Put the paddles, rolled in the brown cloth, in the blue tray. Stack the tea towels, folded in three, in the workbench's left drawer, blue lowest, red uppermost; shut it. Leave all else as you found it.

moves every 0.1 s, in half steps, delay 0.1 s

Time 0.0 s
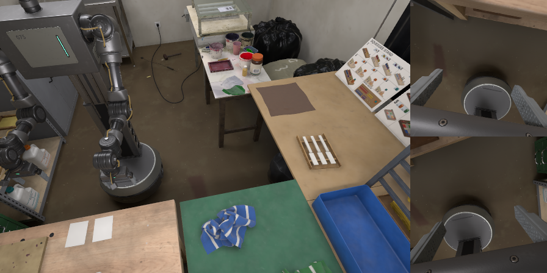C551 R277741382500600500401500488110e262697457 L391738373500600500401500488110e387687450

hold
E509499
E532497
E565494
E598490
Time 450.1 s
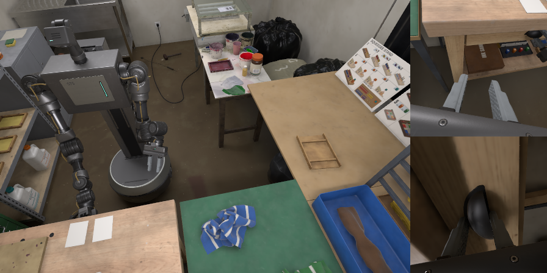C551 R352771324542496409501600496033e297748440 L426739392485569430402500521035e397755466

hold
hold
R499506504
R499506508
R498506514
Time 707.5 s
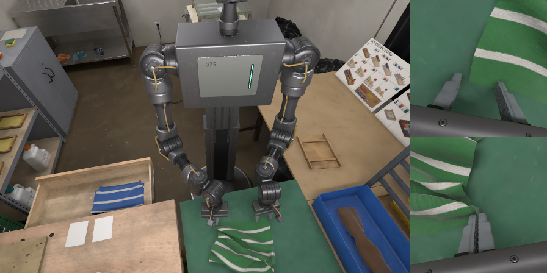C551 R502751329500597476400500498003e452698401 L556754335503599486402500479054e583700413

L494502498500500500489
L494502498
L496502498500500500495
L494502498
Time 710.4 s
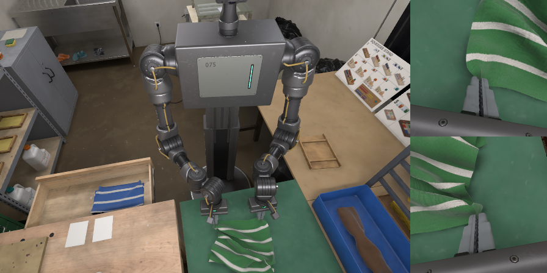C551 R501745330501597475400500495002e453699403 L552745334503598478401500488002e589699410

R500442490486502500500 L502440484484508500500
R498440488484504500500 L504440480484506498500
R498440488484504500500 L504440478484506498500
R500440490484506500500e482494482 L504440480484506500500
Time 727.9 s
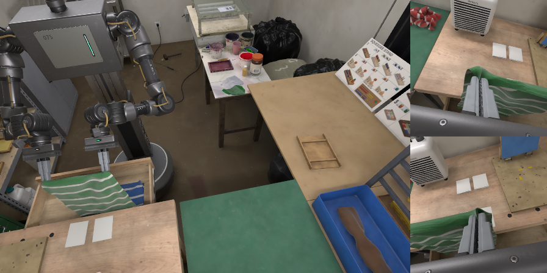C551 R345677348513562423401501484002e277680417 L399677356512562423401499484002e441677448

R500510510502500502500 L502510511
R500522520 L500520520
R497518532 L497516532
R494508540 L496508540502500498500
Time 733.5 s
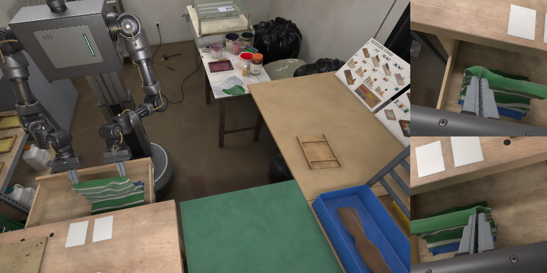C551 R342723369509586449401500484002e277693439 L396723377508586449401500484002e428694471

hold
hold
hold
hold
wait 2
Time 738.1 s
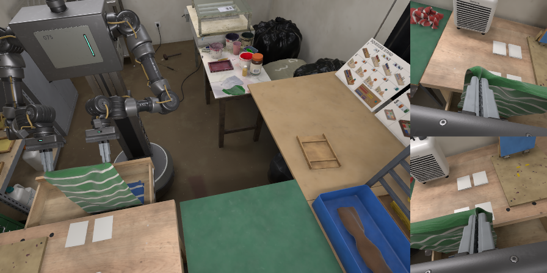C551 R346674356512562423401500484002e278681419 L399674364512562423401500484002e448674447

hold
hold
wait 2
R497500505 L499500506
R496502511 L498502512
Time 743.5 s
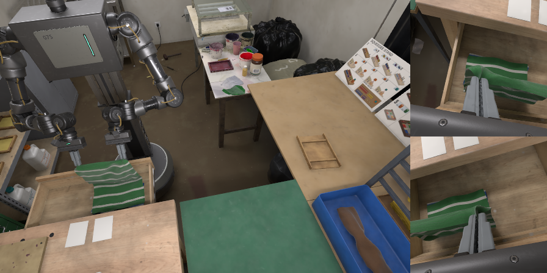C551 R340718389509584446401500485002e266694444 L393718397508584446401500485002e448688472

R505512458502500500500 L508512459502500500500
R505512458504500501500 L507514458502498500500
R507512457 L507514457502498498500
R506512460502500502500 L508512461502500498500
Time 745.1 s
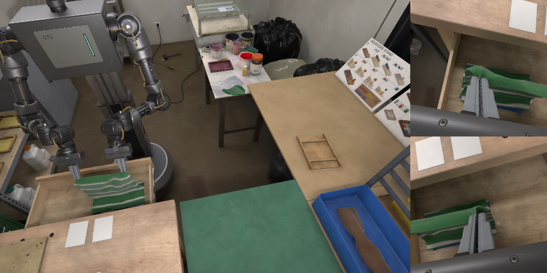C551 R342723375508586449401500485002e274693441 L395723383508586449401500485002e430695474

hold
hold
hold
hold
hold
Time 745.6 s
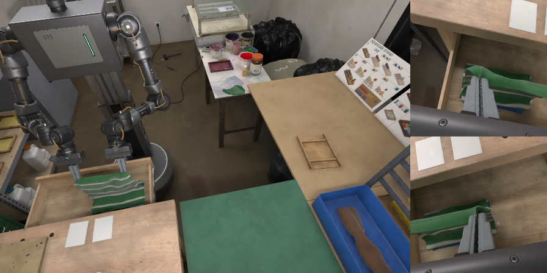C551 R342723375508586449401500485002e274693441 L395723383508586449401500485002e430695474

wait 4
R503510486504500501500 L502510488502500500500
R504522472506500501500 L505522475504500501500
R505528466506500501500 L506528469506498499500
R505528466506500501500 L506528469506498499500
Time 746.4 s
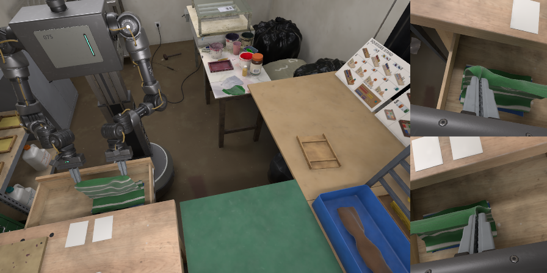C551 R343726371508587451401500485002e276694440 L396726379507587451401499485002e426695474

R505528468506498501500 L506526469506498501500
R505524468506498501500 L506526471506500501500
R504524470506500501500 L506524471506500499500
R505526468506500501500 L506526471506498499500
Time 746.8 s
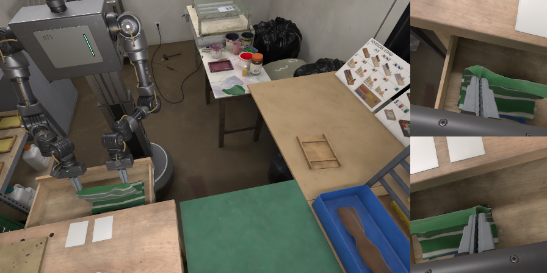C551 R344732364508589456401500484002e281692437 L397732373507589456401500484002e419695470

R505526466506498501500 L506526469506498501500
R505528466506500501500 L506526471506498501500
R505526468506500501500 L506524471506500501500
R504526470506498501500 L506526473506500501500
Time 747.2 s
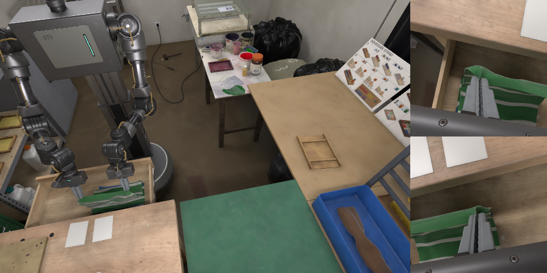C551 R345739356507592461401500483002e287689431 L398738365506592461401500483002e412692462

R503526474506500501500 L505526476506500501500
R502528480508500502500 L504528480506500499500
R504528482508500502500 L504528482506500499500
R504530482505500503500 L506528483508498502500
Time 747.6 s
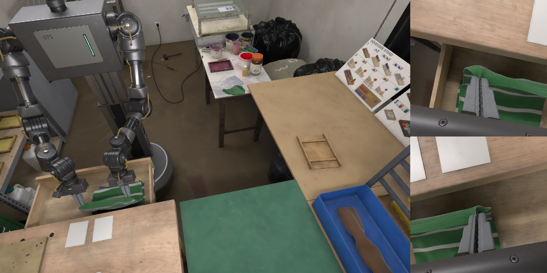C551 R346744351507593465401501483002e290687427 L399744361506593465401500483002e410689457

R502528482505500503500 L506528483508498502500
R500526488506500501500 L503528486506500501500
R499516506504500501500 L499516504
R495504524 L497502524
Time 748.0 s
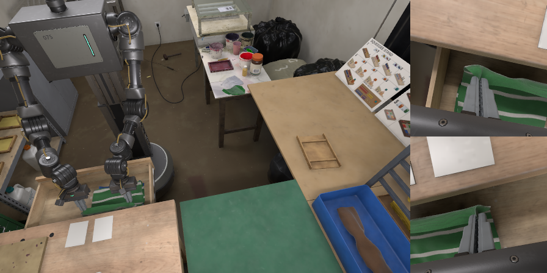C551 R347750348505595469401500483002e295683422 L400750358505595469401499483002e408685451

R493498535 L497498536
R492498537 L494498538
R493502533 L495502536
R494508531502500500500 L496508530502500498500
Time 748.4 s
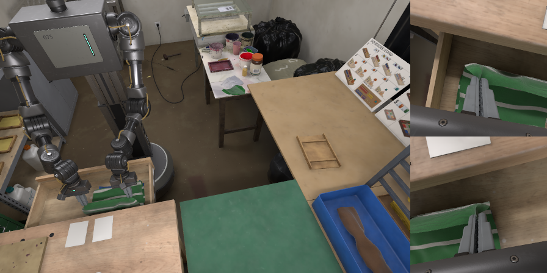C551 R345750355505595469402500483002e292687427 L398750365505595469401499483002e408689457

R494510529 L496510530
R494508529502500500500 L495508532502500500500
R493508533 L495508534502500500500
R493508533502500500500 L495508532502500500500
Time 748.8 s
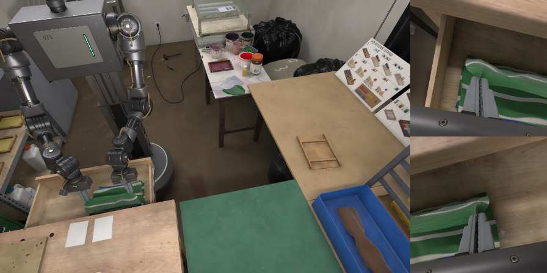C551 R344752362505595470402500483002e289690433 L397752371505595471401500483002e409692463

R494512531504500501500 L496510530502500500500
R494514527 L496514528504500501500
R494516527504500503500e490506510 L496516528
R494516527504500503500 L496516528504500499500
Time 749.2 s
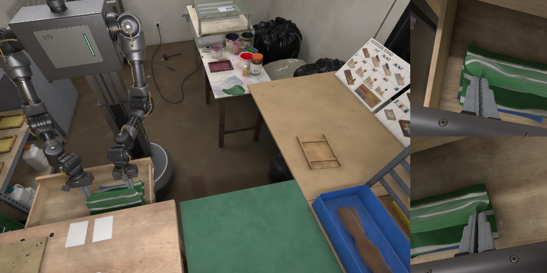C551 R343755369505596473402500482002e287693438 L396755379504596473401499483002e409695469

R494516527504500501500 L496516530
R494514527 L497514526504500501500
R497508516502500500500 L496510518
hold
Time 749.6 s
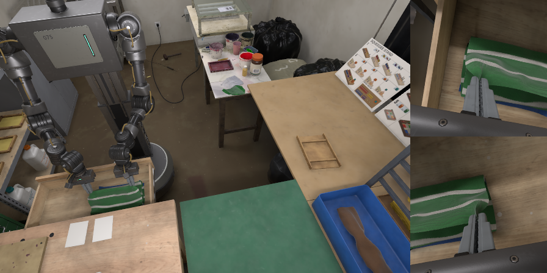C551 R342758375505597475402500482002e285694441 L395758384504597475401500483002e409696473

hold
R498500500
hold
hold
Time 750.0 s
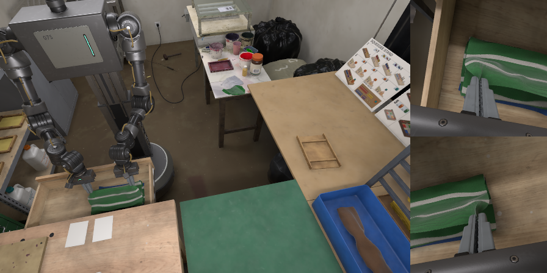C551 R342758374505597475402500482002e285694441 L395758384504597475401500483002e409696473

hold
hold
R498514508502500500500 L500512508502498500500
R496526518506500501500 L498526518506498501500
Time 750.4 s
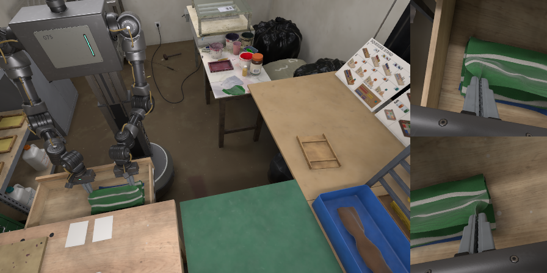C551 R342758375505597475402500482002e285694441 L395758384504597475401500483002e409696473

R495532524508500502500 L498532522506500501500
R496530522506500501500 L498530522506500499500
R496530520505500503500 L498532522508500500500
R496530520505500503500 L498532522508500502500
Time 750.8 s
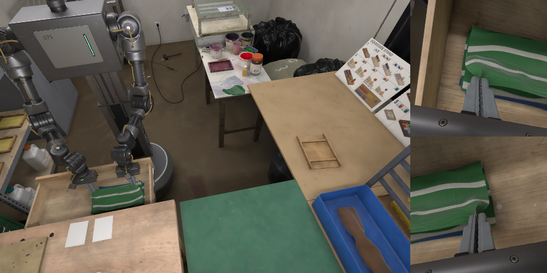C551 R341765379504598480402500482002e286695442 L394765389503598480401500483002e408697474

R496530520506500501500 L498532522506500501500
R496530522508500502500 L498530522506500501500
R498522518506500501500 L498522518506500501500
R499518514506500501500 L500516512504500499500
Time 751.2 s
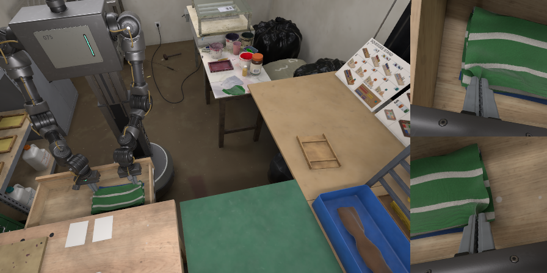C551 R340771384502599485402500482002e287695443 L393771393502599485401499483002e406697475

R498514512 L500514510504500499500
R496514509504500501500 L498514510506500501500
R496514509506500501500 L498514510
R498512510 L498512510504500501500
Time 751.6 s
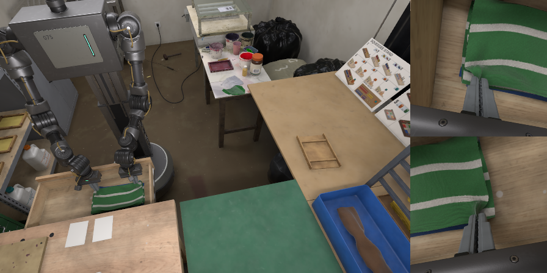C551 R340775386502599489402500482002e288695444 L393775396501599489401500483002e405697475

R498508508
L502502502
R500500500502500500500
hold
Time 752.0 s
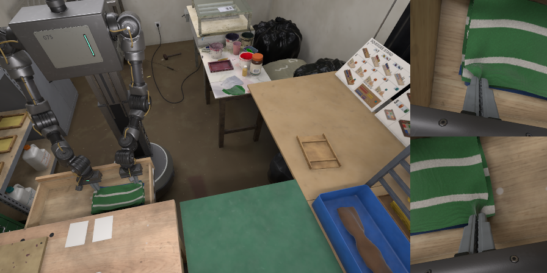C551 R340776387502599490402500482002e289695444 L393776397501599490401499483002e405697475

hold
R497498505 L499498506502500498500
R496498511504500501507 L498498512504500499508
R494498509 L502498509
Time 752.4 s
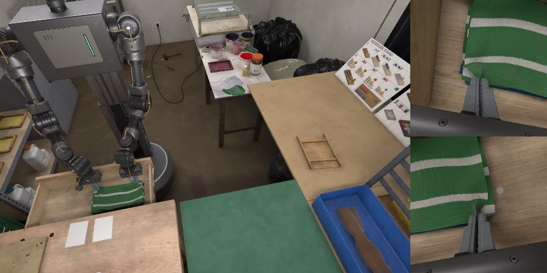C551 R340776388502600491402500482002e289695444 L393776397501600491401500483002e405697475

R495498503502500500512 L505498503502500500518
R496498499 L506498501
R496498497500500502510 L504498501500500500511
R494496499 L506498501
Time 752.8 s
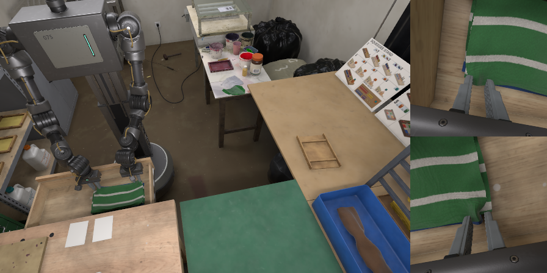C551 R338776389501600493402500483026e288696445 L394775398501600492401500483027e405697475

R492496498500500500510 L508496502500500500510
R492496498 L508494502
R492492498 L506492501
R494480499 L504482501500500500503
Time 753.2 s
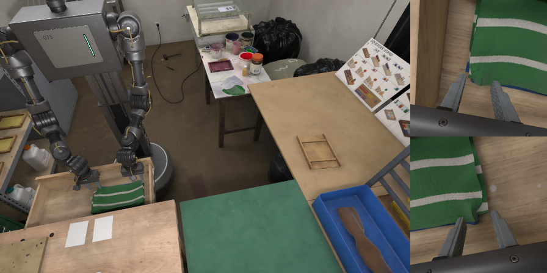C551 R337775388501600492402500483040e288696445 L395774399501600492401500483040e406697476

R498468500500500500505 L504468503500500500505
R500460502 L502460502
R498456500498500500500 L504458499498500500500
R489444485490500498500 L513444488492500498500
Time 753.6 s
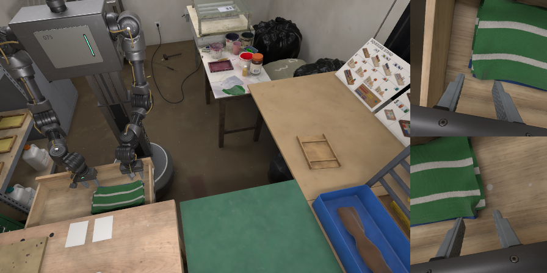C551 R336766388502600492402500482045e288697449 L396766399501600492401500483045e408698479

R477432471484500497500 L522430480484500497500
R472424466480500498500 L527424477480500496500
R472424466478500498500 L527424479478498496500
R472422466478500496500 L529422477478498498500
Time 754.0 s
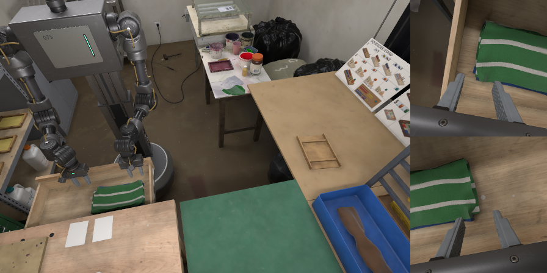C551 R331750381504597478402500482045e284698453 L401750394504597478402500482045e414699482

R471420463480500496500 L528420475480500498500
R473422464480500498500 L528422475480500496500
R474428466480498498500 L527428477480500496500
R484456478488498498500 L515456487488500498500
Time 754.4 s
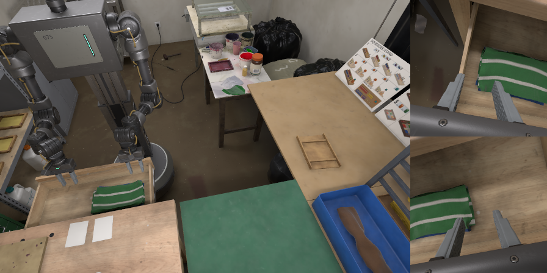C551 R325733374507593464402500482045e283699456 L407733389506593464402500482045e421699483

R495484493496500499500 L505484495
hold
hold
hold
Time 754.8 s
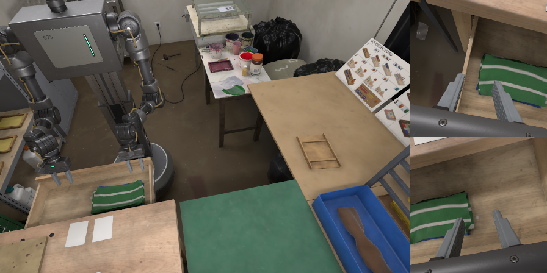C551 R324731373507592462402500482045e284699456 L408731389507592462402500482045e422699483

hold
L490480531500498500503
L479462561500498500506
L474456574
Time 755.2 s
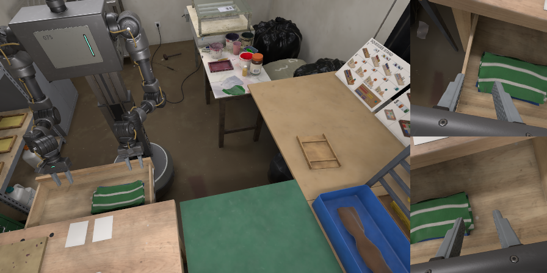C551 R324732373507592462402500482045e283699456 L406728393507592462402500481045e424699484

L474454574500498500509
L475454572
L476458567
L483474541
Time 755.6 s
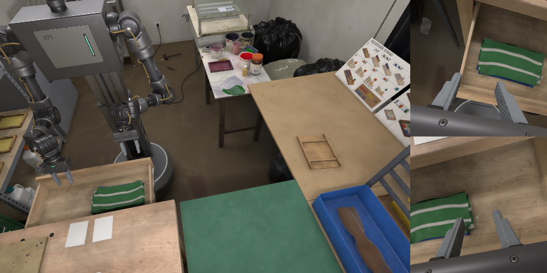C551 R324731373507592462402500482045e283699456 L401718409508592462402500480054e435697489

L495492515
hold
hold
hold
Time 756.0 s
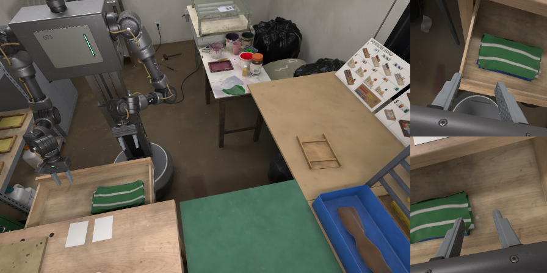C551 R324732373507592462402500482045e284699456 L400716412508592462402500480054e438697490

B500500504
B500500511
B500500519
B500500526
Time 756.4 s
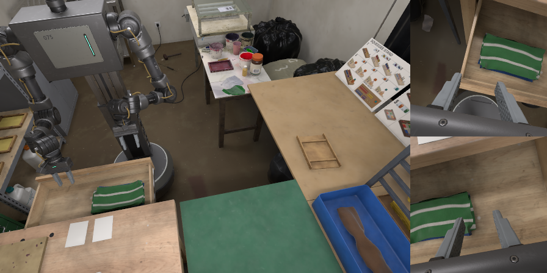C551 R327732373508592462402500480045e284699455 L401716413508592462402500478054e438697491

R502500500 L502500500500498500500e509496496 B500500534
B500500542
R502500501 B500500548
B500500554
